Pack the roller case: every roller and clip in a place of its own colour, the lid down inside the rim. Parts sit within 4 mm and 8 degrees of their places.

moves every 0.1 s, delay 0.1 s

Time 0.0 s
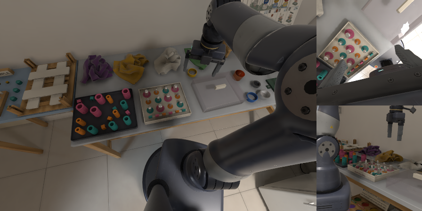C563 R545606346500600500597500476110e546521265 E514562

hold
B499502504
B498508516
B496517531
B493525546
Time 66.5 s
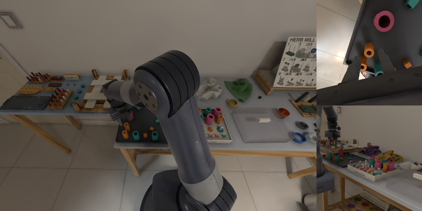C551 R457647344500600501578500563041e505539294 E500550

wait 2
R502499499
hold
R502499500
hold
R501499500
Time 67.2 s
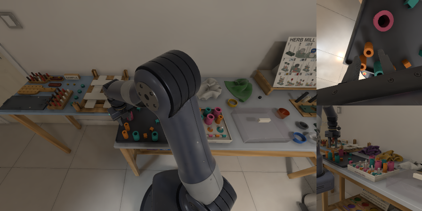C551 R457647344500600501578500563041e505539294 E500550

hold
R501503499
R501510498
R500517498
R500522499
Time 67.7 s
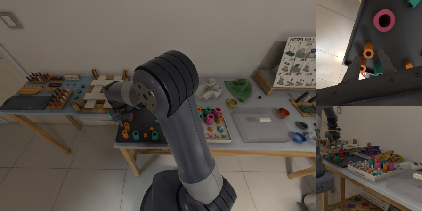C551 R457651344500600500578500563041e504540296 E500550

R501521499
R502514499
R501508500500500500478
R501503500
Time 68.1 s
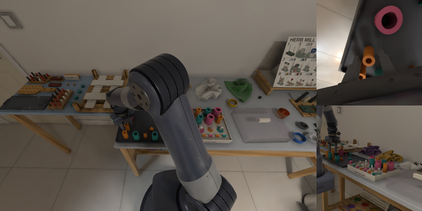C551 R457659344500600500578500563035e501543298 E500550

R501501500
hold
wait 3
R500491499
R501480499
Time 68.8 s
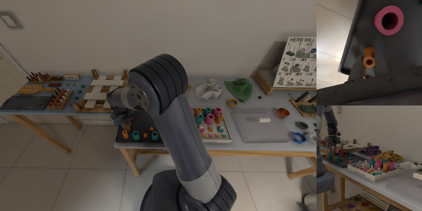C551 R457659344500600500578500563024e502542298 E500550

R501465500
R504456500
R516457501
R530466503
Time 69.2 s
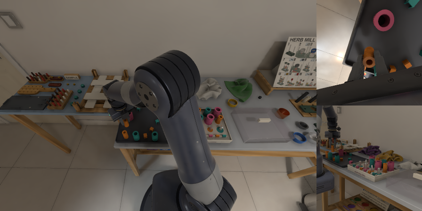C551 R459643344500600501578500563024e509536292 E500550

R542479504
R549490505
R554496505
R555499505
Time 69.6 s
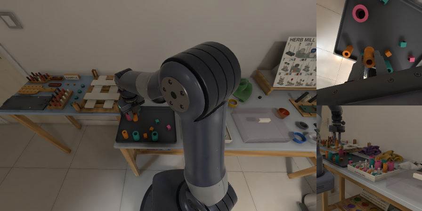C551 R477635346499600500578500563024e521531287 E500550

R554500505
R553500506
R554499506
R554499506
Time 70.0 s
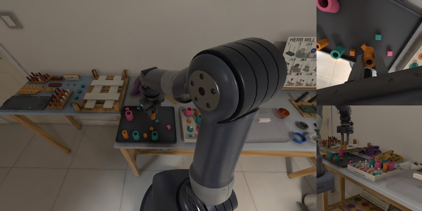C551 R500635348499600500578500563024e529528284 E500550

R554500505
R553500505
R553501506
R553501506
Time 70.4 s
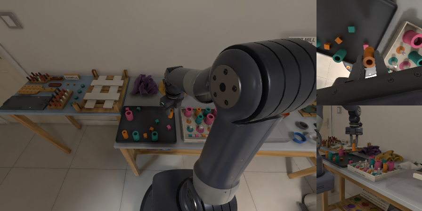C551 R523635351499600501578500563024e536528283 E500550

R551503506
R545505505
R533506504
R520505502
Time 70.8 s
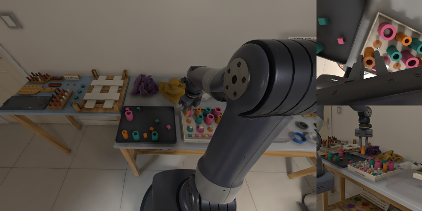C551 R543637353499600501578500563024e541528285 E500550

R509503501
hold
hold
hold
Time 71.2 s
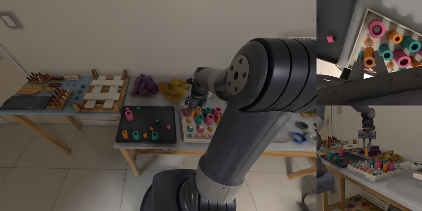C551 R547638354500600501578500563024e541528286 E500550

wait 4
R499508500
R499517501
R499521501
R500520500
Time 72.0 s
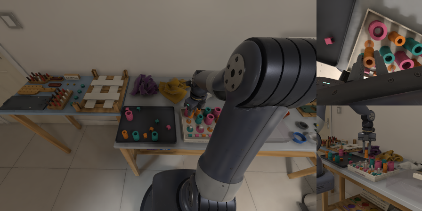C551 R546644354500600500578500563024e541530290 E500550

R500519499
R500518499
R500516499
R501513500
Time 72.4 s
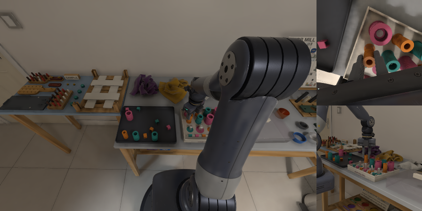C551 R546652354500600501578500563024e542532296 E500550

R501507500
R500502500
hold
hold
R500500499500500500510
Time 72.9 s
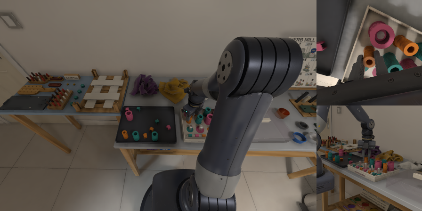C551 R546654354500600501578499563024e542533297 E500550

hold
hold
hold
R501498500
R501492500
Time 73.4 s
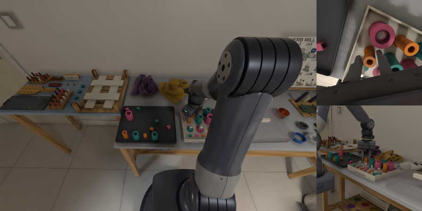C551 R546654354500600501578499563034e542533297 E500550

R500484500
R495477500500501501500
R488475499500503501500
R474479500500505500500
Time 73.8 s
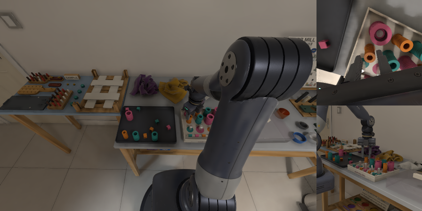C551 R544647354499600501579500562034e541530291 E500550

R460487500500507500500
R452494500500508500500
R449498500500509500500
R449501500500509500500
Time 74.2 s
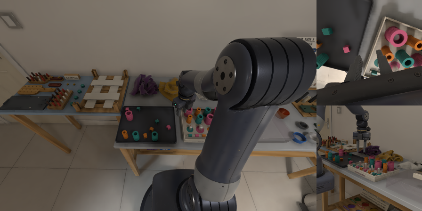C551 R527642354500600501585499553034e534530289 E500550

R450503501500508501500
R453507501500508501500
R460510500500507501500
R471511500500504501500
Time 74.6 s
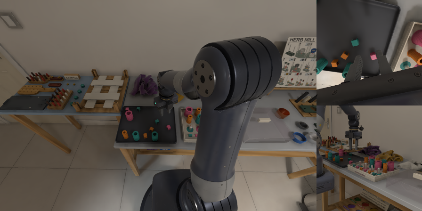C551 R506644355500600501591500542034e527532293 E500550

R484509500500502501500
R494505500
hold
R501500499500500500500
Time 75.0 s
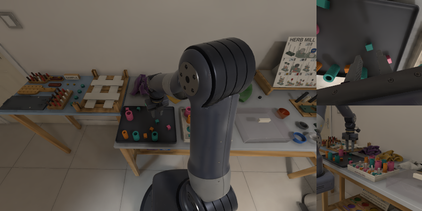C551 R499647355500600501592500539034e524533295 E500550

hold
hold
R501508500
R501518500
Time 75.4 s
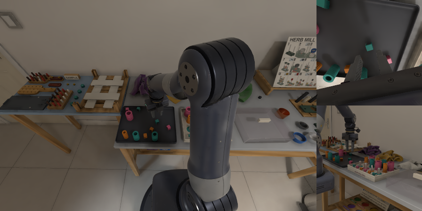C551 R499649355500600501592500539034e524534296 E500550

R501527499
R501531499500499500500
R501525499
R501514499500500500479
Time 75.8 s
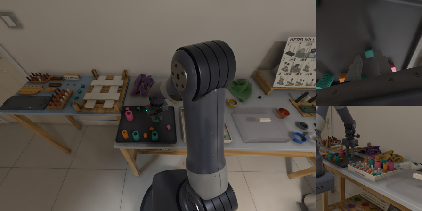C551 R500661355500600500592500540034e521538303 E500550

R501506500
hold
hold
hold
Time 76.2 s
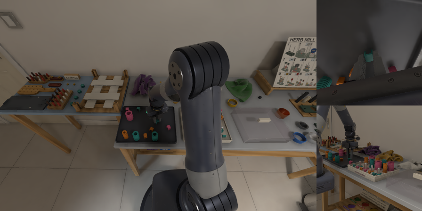C551 R500662355500600500592500540018e520539304 E500550

hold
R500500499
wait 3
R501490499
R501478499
R502463500
R505454499500498500500
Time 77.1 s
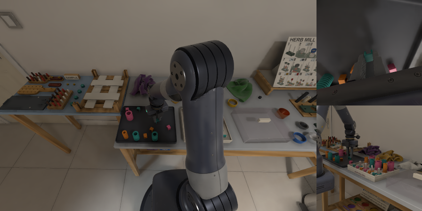C551 R500656355500600500592500540018e523535299 E500550

R518457494500493500500
R533467490500487500500
R545481487500483500500
R551492486500481500500
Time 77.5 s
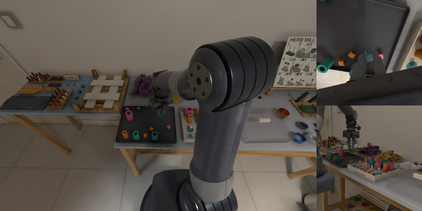C551 R509640352499600501585500552018e531529287 E500550

R552498485500480500500
R553499485500480499500
R553500485500480499500
R552501485500480499500
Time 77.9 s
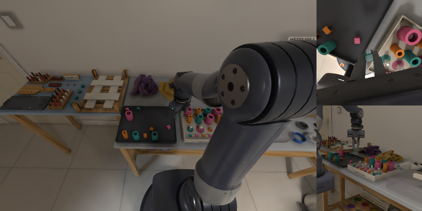C551 R532639346499600501567500575018e538527279 E500550

R553501485500480499500
R552500486500481499500
R552500486500481499500
R553500485500480499500
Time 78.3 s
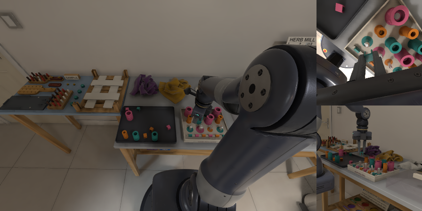C551 R554639340499600501542500591018e543526275 E500550

R553501485500480499500
R552502486500481499500
R550504487500482499500
R547506488500484499500
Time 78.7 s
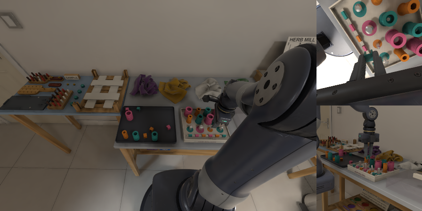C551 R576639333499600501515499599018e548526276 E500550

R535506491500490499500
R522506494
R511504497499498500500
hold
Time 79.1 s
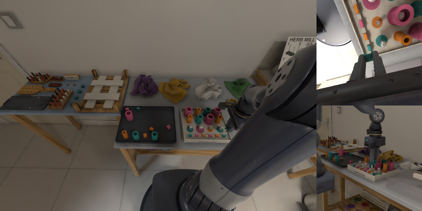C551 R589642330500600501502499600018e552527278 E500550

R500500501500500500500
hold
R500501500
R500508500
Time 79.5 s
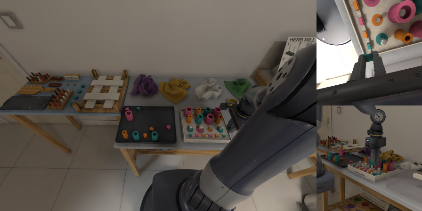C551 R590642330499600501502499600018e553527278 E500550

R500516500
R500523501
R500527500500500499500
R500523500
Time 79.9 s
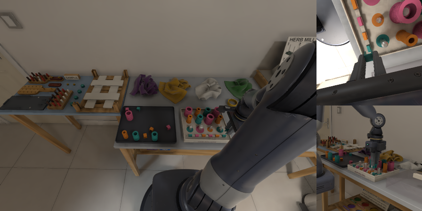C551 R590650330499600500502500600018e557530284 E500550

R500515500
R500511500
R500510500
hold
